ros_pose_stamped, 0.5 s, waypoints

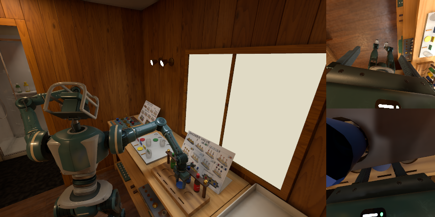R -56 -606 65, 1 1 -100, -91 -42 -1, 56. L 400 116 435, 0 0 -100, 0 -100 0, 110. Base. Camera -795 -366 893, 93 -15 -34, -16 -99 0
right_pose: {position: {x: -0.0561, y: -0.6058, z: 0.0649}, orientation: {x: -0.843, y: 0.537, z: 0.000, w: 0.007}}
right_gripper: {position: 0.0563}
left_pose: {position: {x: 0.4002, y: 0.1162, z: 0.4347}, orientation: {x: 1.000, y: 0.001, z: 0.000, w: 0.000}}
left_gripper: {position: 0.1100}
base: {forward: 0.0000, left: 0.0000, turn_left: 0.000}

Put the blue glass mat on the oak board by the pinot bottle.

right_pose: {position: {x: -0.0549, y: -0.6024, z: 0.0526}, orientation: {x: -0.843, y: 0.537, z: 0.001, w: 0.003}}
right_gripper: {position: 0.0468}
base: {forward: 0.0001, left: 0.0001, turn_left: 0.000}
